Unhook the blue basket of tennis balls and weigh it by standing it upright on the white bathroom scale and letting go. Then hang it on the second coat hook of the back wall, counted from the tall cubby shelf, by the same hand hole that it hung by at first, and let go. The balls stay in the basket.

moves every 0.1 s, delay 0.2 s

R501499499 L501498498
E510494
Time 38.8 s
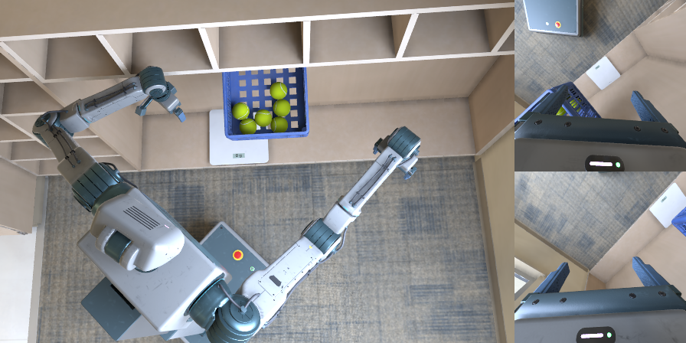C574 R572905365500600500427500569110e514884304 L393909419500600499427500569110e311874389

E535480
L500499499 E568461
E595445
E606439
E595445
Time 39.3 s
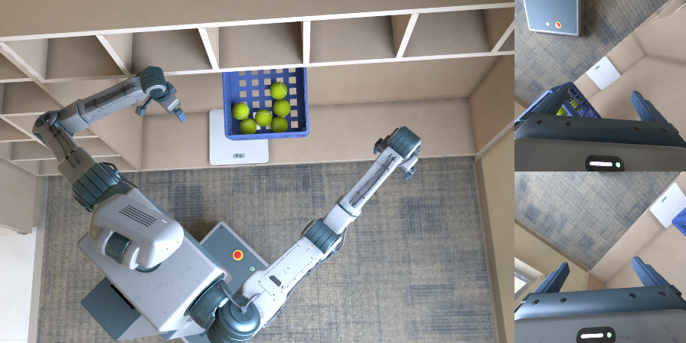C574 R572905365500600500427500569110e514883304 L394909419500600499427500569110e311874389

E565462
L500498498
hold
hold
hold
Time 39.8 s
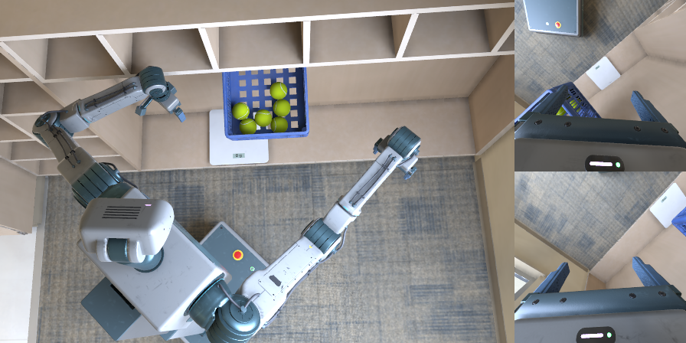C574 R572905365500600500427500569110e514883304 L393909419500600499427500569110e311874389

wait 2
R500497499 L505496493501499498500
R501494500501500499500 L511493487501497496500
R503490502502500499500 L522487478502495492500
R505486503502500498500 L532479472503493488500
R507481505503500498500 L543465470503491483500
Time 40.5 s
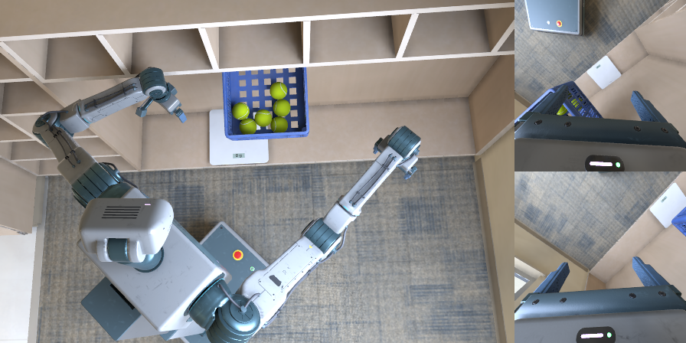C574 R572904366500600500427500569110e515883304 L396908416502600500426502567110e311875388

R508477507503500497500 L551452472502490480500
R509473509504500497500 L554441480501490478500
R510469510505500496500 L555435487501491477500
R511466511505500496500 L553431493501491477500
R512462511506500495500 L552428496501492477500
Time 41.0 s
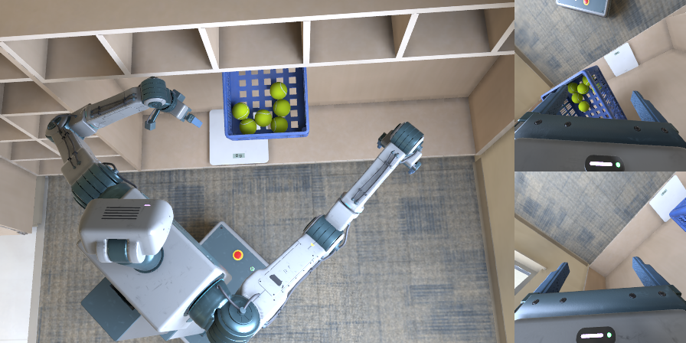C574 R575896369504600504427500569110e517878307 L415891406528596505421520557110e323883392

R512459511506500495500 L551426498501492477500
R512456511506500494500 L550425498500492476500
R512454511506500494500 L549424498500491475500
R511453511507500494500 L547423498500491475500
R510452510507500494500 L544421497500490474500
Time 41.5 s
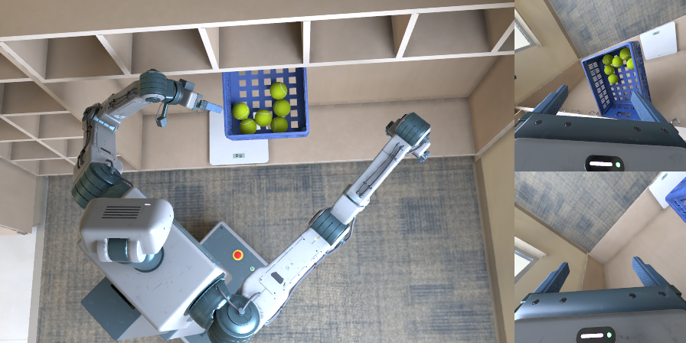C574 R580879374512599512427500569110e521870311 L436862405557582511425546548110e352887402

R510451509507500494500 L542419496500491474500
R509449509507500494500 L539418495500490473500
R509449508507500494500 L536416494500490472500
R507450507507500494500 L533415493501490471500
R507451506506500494500 L529414491501490471500
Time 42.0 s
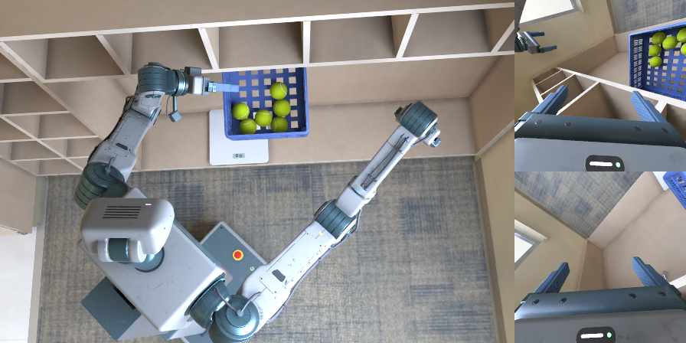C574 R585859379521595522427500569110e524860314 L454829404581556520441572537110e388881408

R505453505506500495500 L524413489501490470500
R505455504506500495500 L520412487500490470500
R503458503506500495500 L516412484500490471500
R503460502506500495500 L512412482500490472500
R502464501505500496500 L508414480499489474500
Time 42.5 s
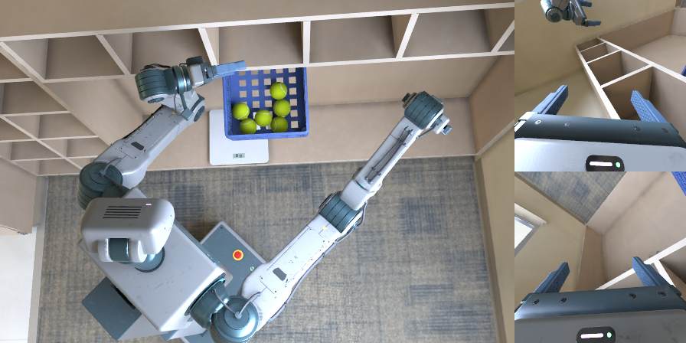C574 R588840382528591530427500569110e527850317 L466793400593518532471591530110e425867402

R502467500504500496500 L504417479497489477500
R501473500503500497500 L501426479496489481500
R500477500503500497500 L499437481496491485500
R499483500 L498454486497492490500
R498487501 L498468491498494493500
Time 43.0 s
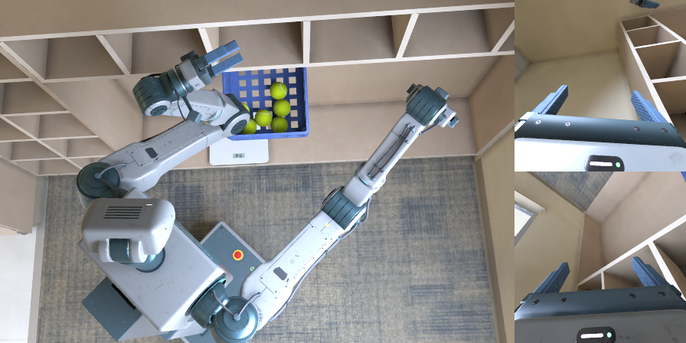C574 R589826383533587535427500569110e528844319 L469759392588489546500597524110e457843381

R498492501501500499500 L498482496
hold
hold
hold
R498499499
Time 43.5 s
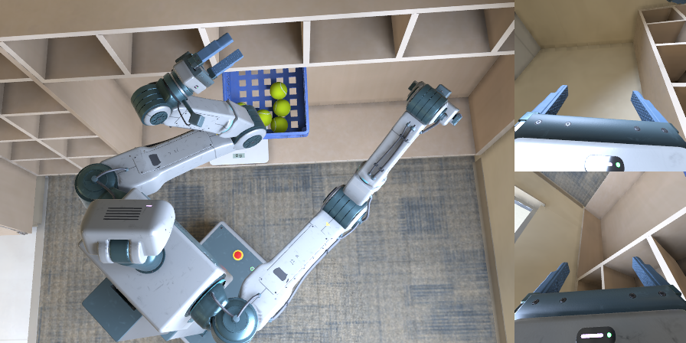C574 R589822383535586537427500569110e528842319 L469748389584484552506597522110e463835374

hold
hold
hold
R497497499 L497498498
R497497499 L496498498
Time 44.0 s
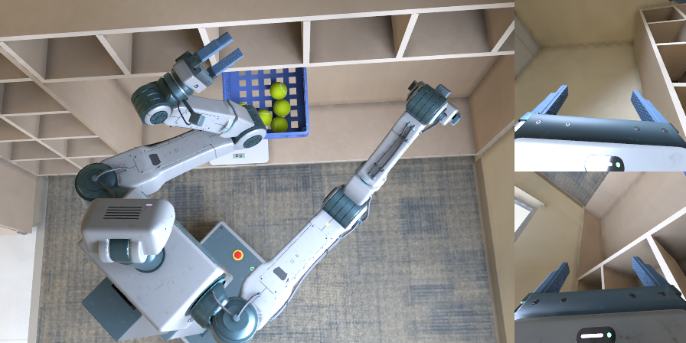C574 R589823383535586537427500569110e528842319 L469748389584483552506597522110e463835374

hold
L497498499
hold
hold
hold
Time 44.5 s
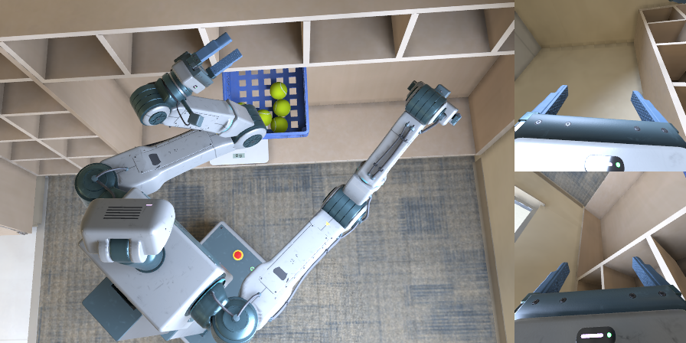C574 R589822383535586537427500569110e528842319 L468748388584483552506597522110e463834374

R498499499
R498501499 L498502499
R498505499e500505500 L498505499e499510501
R498510499e501510500 L498510499e499515501
R499515499e501515500 L499515499e499520502
R499519500e501519500 L499520500e499524502
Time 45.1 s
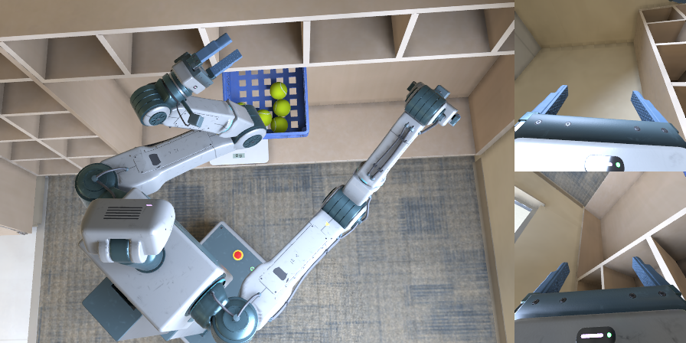C574 R589824383535586537427500569110e528844319 L468749388584483552506597522110e463836374

R499524500e500523500 L499525500e499529500
R499529500e500527499 L499529499e499534498
R498530499e500530499 L498531499e500535497
R498528499e500528500 L498528498e499533499
R498526499e500526500 L498527499e499532501
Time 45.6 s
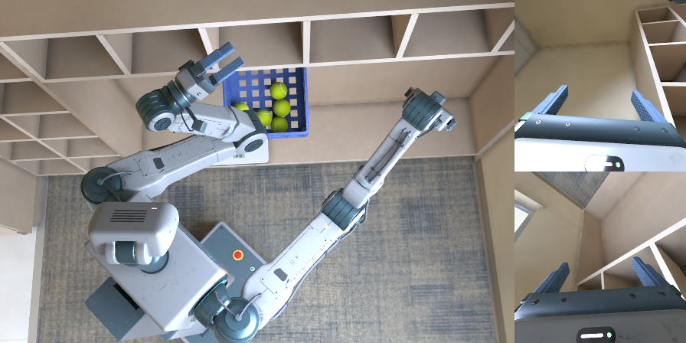C574 R589835383535586537427500569110e528855319 L469761389584483552506597522110e463848373

R498525499e500525500 L498526499e499530501
R499526499e500525500 L498526500e499531501
R499524499e501524500 L498525500e499529501
R499523499e501523500 L498524499e499528502
R498524499e501524500 L499525499e499529502
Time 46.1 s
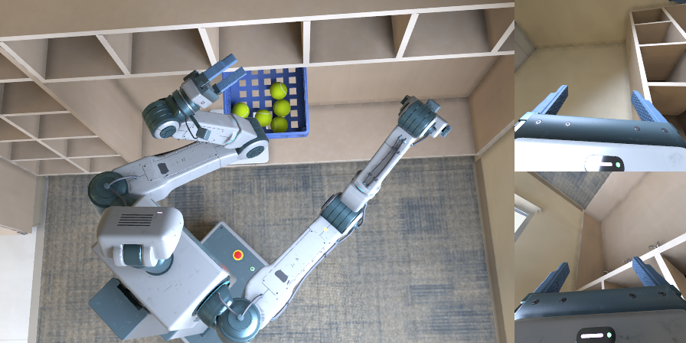C574 R589847383535586537427500569110e528867319 L468772389584483552506597522110e463859373

R498526499e500526500 L499526499e499530501
R498526499e500526500 L499525499e499530501
R499526500e500526500 L498526499e499530501
R499527500e500526500 L498527499e499531501
R499526500e500526500 L498527499e499531501
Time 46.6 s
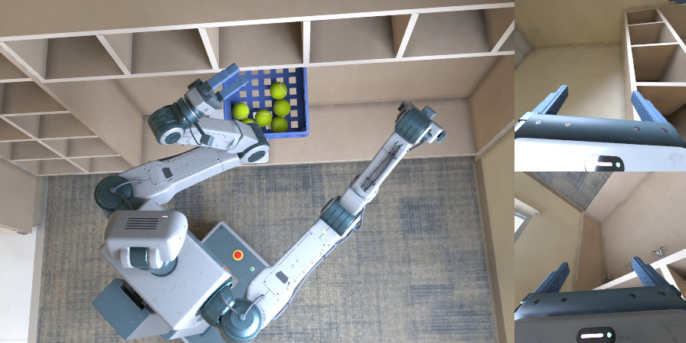C574 R589858383535586537427500569110e528878319 L469784388584483552506597522110e463871373

R498526499e500526500 L499527499e499531501
R498526499e500526500 L499527499e499531501
R498527499e500527500 L498527499e499531501
R499525499e500525500 L498525499e499529502
R499524499e501525500 L498525499e499529502
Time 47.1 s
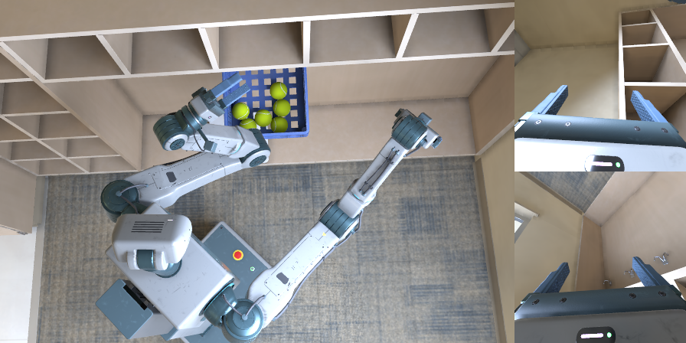C574 R589870383535586537427500569110e528890319 L469796388584483552506597522110e463883373

R499525499e501526500 L499526499e499530501
R499527499e500527500 L499527500e499532501
R499526500e500526500 L499526500e499530501
R499525500e500525500 L498525500e499529501
R498524500e500524500 L498524499e499528501
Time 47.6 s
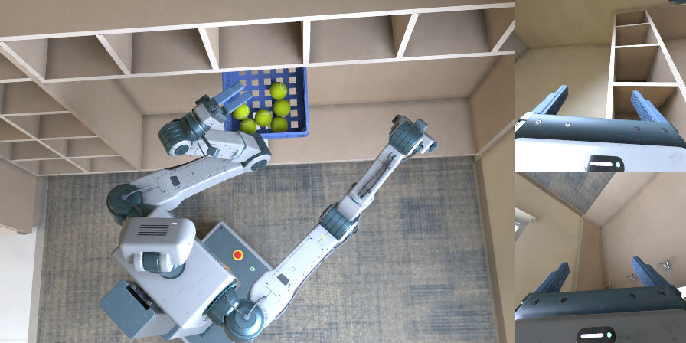C574 R589882383535586537427500569110e528901319 L469807388584483552506597522110e463894373

R498523499e500524500 L498524499e499528501
R498523499e500524500 L499524499e499528501
R499523499e501523500 L499523499e499527502
R499521499e501522501 L499521499e499525503
R499517499e501518501 L498517499e498521504
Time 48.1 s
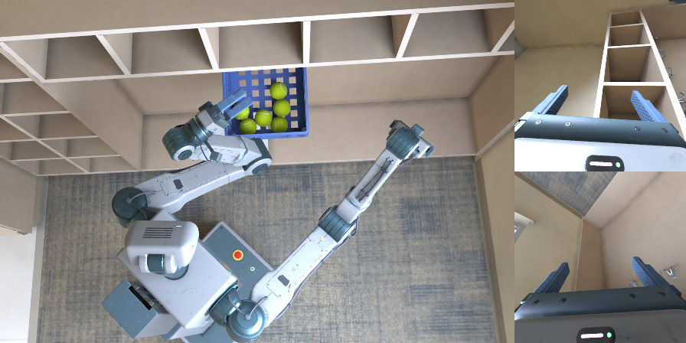C574 R589892383535586537427500569110e528912319 L469818388584483552506597522110e463905373

R499511499e501513501 L498512499e498516504
R499506500 L498506499
hold
hold
hold
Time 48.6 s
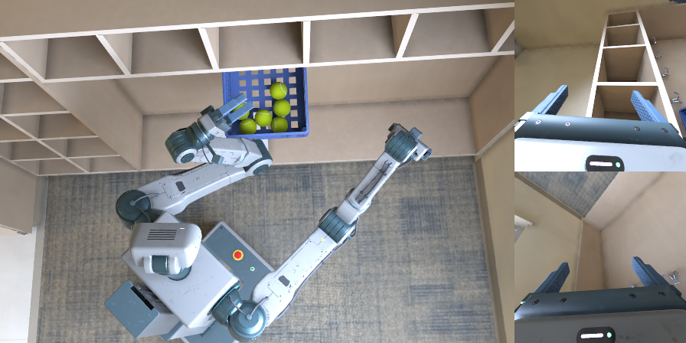C574 R589898383535586537427500569110e528917319 L468823388584483552506597522110e463910374

hold
R498501499 L499502500
R498505499e500506500 L499506499e499510500
R499510499e500511500 L499511499e499515501
R499516499e501516500 L499516499e499520501
R500520500e500520500 L499520500e499524501
R499525500e500525500 L499525500e499529500
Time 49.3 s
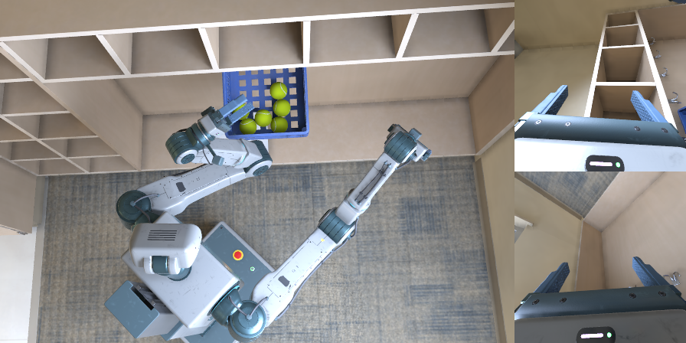C574 R589900383535586537427500569110e528921319 L468826388584483552506597522110e463913374

R499529500e500529499 L498530499e499534499
R498532499e499532499 L498533499e500537498
R499531499e500531499 L498531499e499536498
R499528499e500528500 L499528499e499532499
R499525499e500526500 L499526499e499530500
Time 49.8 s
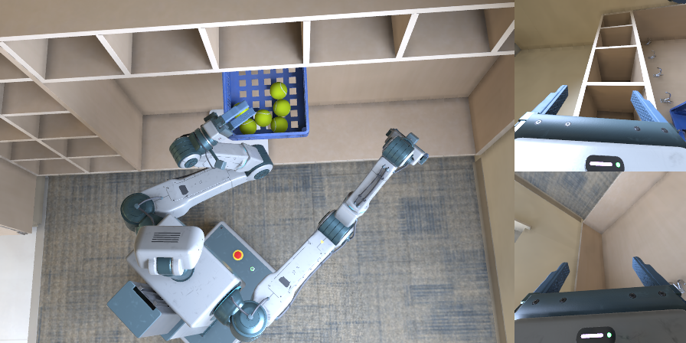C574 R589912383535586537427500569110e528933319 L468838388584483552506597522110e463926373

R498525499e500526500 L499526499e499530501
R499526500e500526500 L499526500e499530502
R499527500e500527500 L499527500e499531501
R499527500e500527500 L498528500e499532501
R499526499e500527500 L498527499e499530501
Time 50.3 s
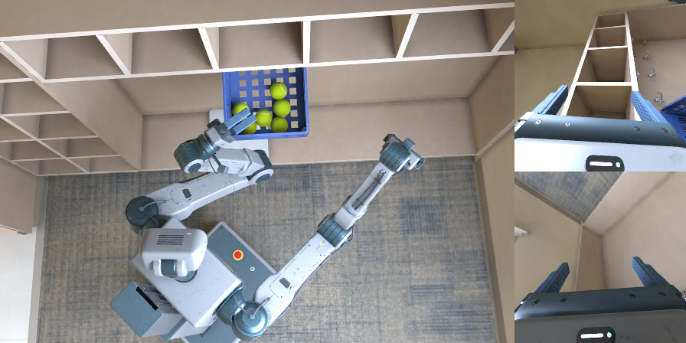C574 R589924383535586537427500569110e528945319 L469850388584483552506597522110e463938373

R499526499e500527500 L498527499e499530501
R499527499e500527500 L499527499e499531500
R499526500e500527500 L499526500e499530500
R499525500e500525500 L499525500e499529500
R499521500e500523500 L499522499e499526501
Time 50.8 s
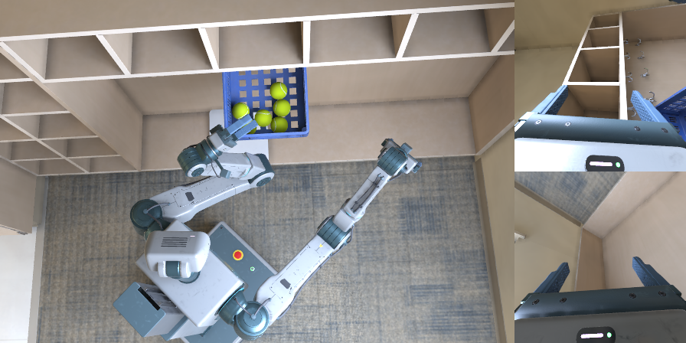C574 R589936383535586537427500569110e528957319 L468862388584483552506597522110e463950373

R498523499e500524500 L498523499e499527501
R498523499e500524500 L499523499e499527501
R499525499e500525500 L499525499e499529500
R499525500e500526500 L499526499e499530500
R499525500e500526500 L499526499e499530501
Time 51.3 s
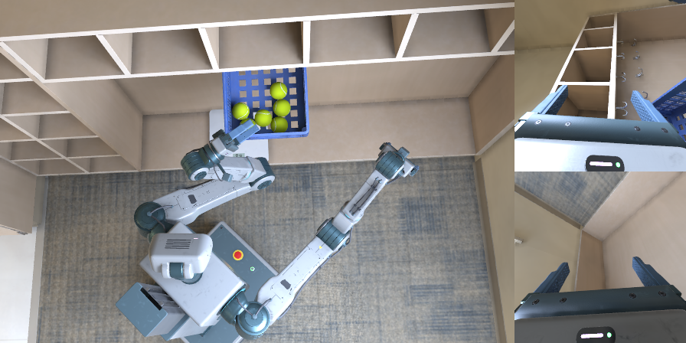C574 R589947383535586537427500569110e528967319 L468872388584483552506597522110e463960373

R499526499e500527500 L499526500e499530501
R499525499e500526500 L499525500e499529501
R499524499e500525500 L499525500e499529501
R499523500e501524500 L499524499e499528501
R499525500e500526500 L498526499e499530501
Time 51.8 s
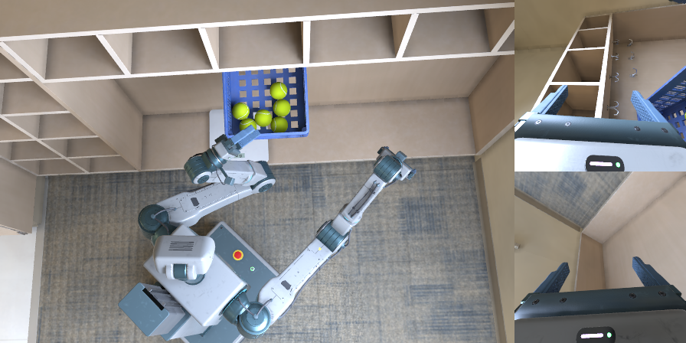C574 R589958383535586537427500569110e528979319 L468883388584483552506597522110e463972373

R499525500e500526500 L498526499e499529501
R499524499e500525500 L499525500e499528502
R499521499e501522501 L499521500e499524503
R499516499e501518501 L499516499e499519504
R499511500 L499511499e500514502
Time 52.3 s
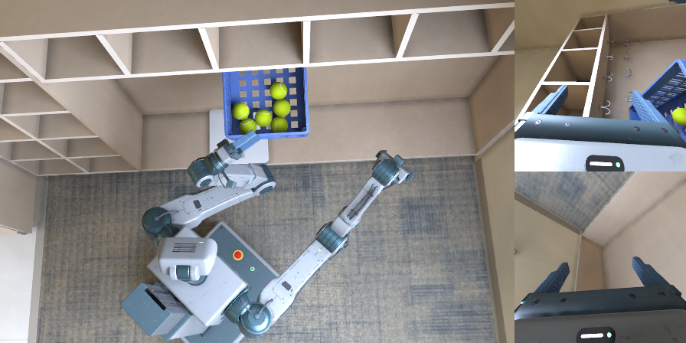C574 R589969383535586537427500569110e528990319 L468895388584483552506597522110e463983373

hold
hold
hold
hold
hold
hold
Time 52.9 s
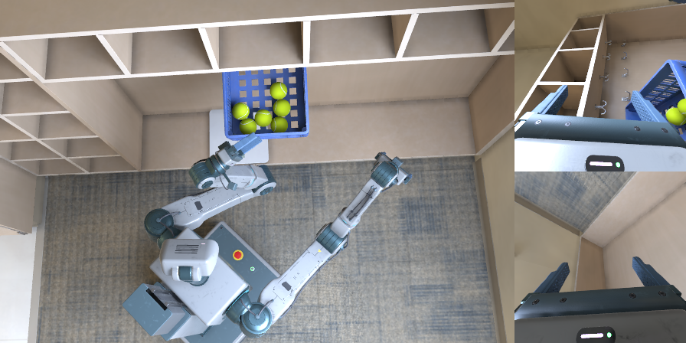C574 R589973383535586537427500569110e528993319 L468898388584483552506597522110e463986374

hold
R499500499
R499502499e500503500 L499502499e499506501
R500506499e501507500 L499507499e499510501
R500511500e501512500 L499512500e499515501
R500516500e500516500 L499516500e499520501
R499521500e500521500 L499521500e499524500
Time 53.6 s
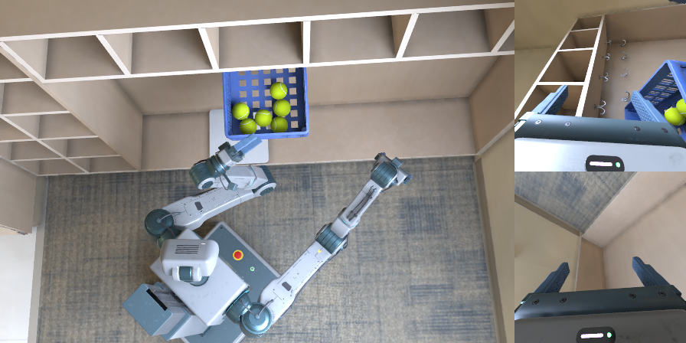C574 R589975383535586537427500569110e528995319 L468901388584483552506597522110e463988374

R499526499e500526500 L498526499e499530499
R499530499e499530499 L499531499e500534497
R499530500e500530499 L499530499e500534498
R499528500e500529500 L499529500e500533499
R499525500e500527500 L499526500e499530501
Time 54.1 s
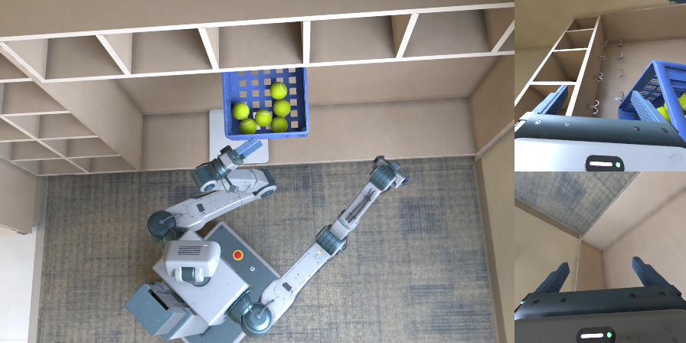C574 R589987383535586537427500569110e528999319 L468912388584483552506597522110e463999373

R499526499e500528500 L499527500e499531500
R499527499e500528500 L499527499e499531500
R499527499e500528500 L499528499e499531500
R499527500e500528500 L499528499e499531500
R499527500e500528500 L499528500e499531501
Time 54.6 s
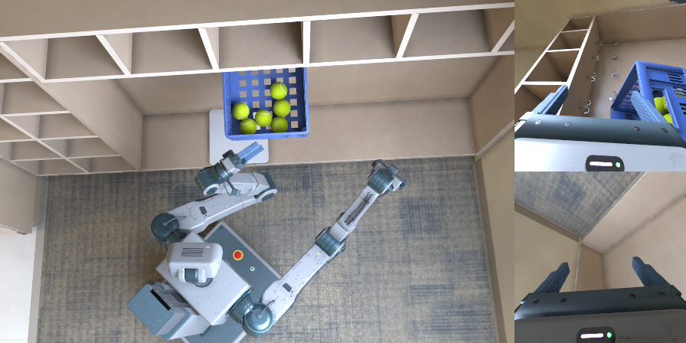C574 R589999383535586537427500569110e528999319 L468924388584483552506597522110e463999373

R499526500e500527500 L499526500e499529501
R499524500e500526500 L499525500e499528501
R499525500e500526500 L499525499e499528500
R499525499e500526500 L499525499e499528501
R500526499e500527500 L499526499e499530500
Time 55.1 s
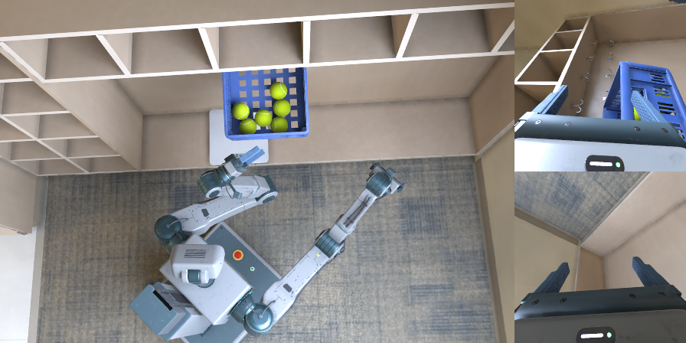C574 R589999383535586537427500569110e528999319 L468936388584483552506597522110e463999373

R500525499e500526500 L499525500e499529501
R499523500e500525500 L499524500e499528501
R499524500e500526500 L499525500e499528500
R499524500e500525500 L499524499e499528500
R500525500e500526500 L499525499e500528500
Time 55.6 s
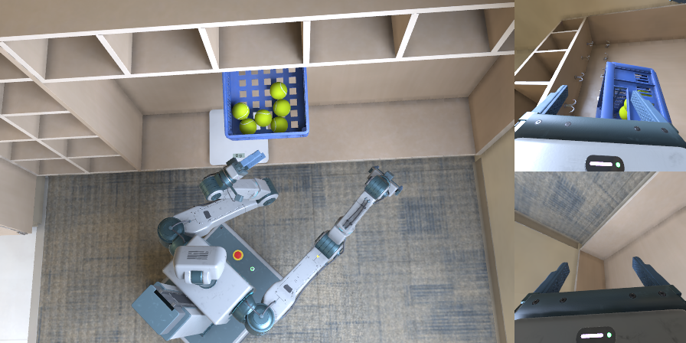C574 R589999383535586537427500569110e528999319 L468947388584483552506597522110e463999373

R500524500e500526500 L499525499e499528501
R499525499e500527500 L499526500e499529501
R499524499e500526500 L499525500e499528501
R499525499e500526500 L499525500e499528500
R499524500e500525500 L499524499e500527500
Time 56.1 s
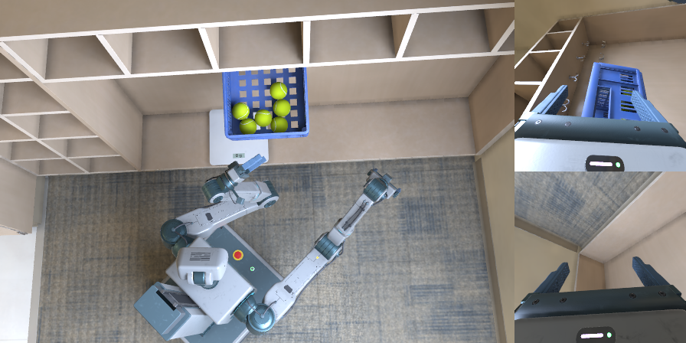C574 R589999383535586537427500569110e528999319 L468958388584483552506597522110e463999373

R500525500e500526500 L500525499e500528500
R499525500e500527500 L500525499e500529501
R499524500e501526500 L499524500e499528502
R499521500e501523501 L499521500e499524503
R499515500e501518501 L499516500e499519504
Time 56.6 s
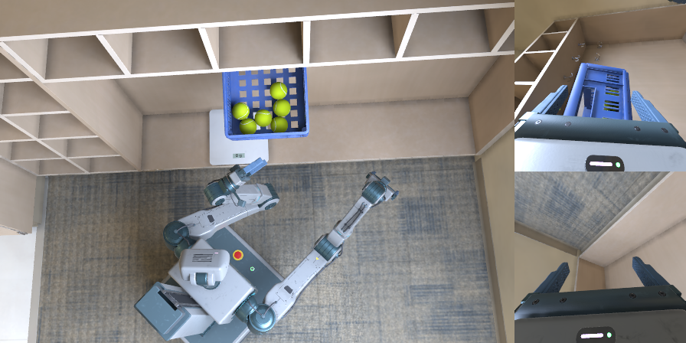C574 R589999383535586537427500569110e528999319 L468969388584483552506597522110e463999373

R500510499 L499511499e500514502
R500505499 L499506499
L499502499
hold
hold
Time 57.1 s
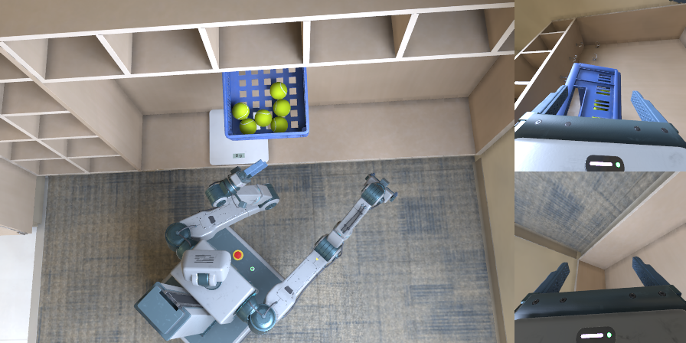C574 R589999383535586537427500569110e528999319 L468974388584483552506597522110e463999374

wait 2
R499499500 E499495
E496474
E491441
E485408
E482387
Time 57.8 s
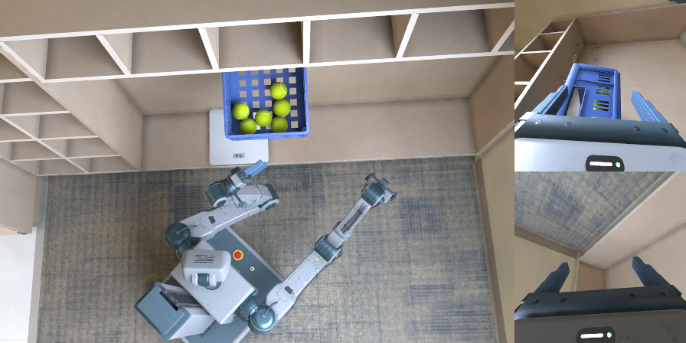C574 R589999383535586537427500569110e528999319 L468974388584483552506597522110e463999374

E481385
E484403
E490436
hold
hold
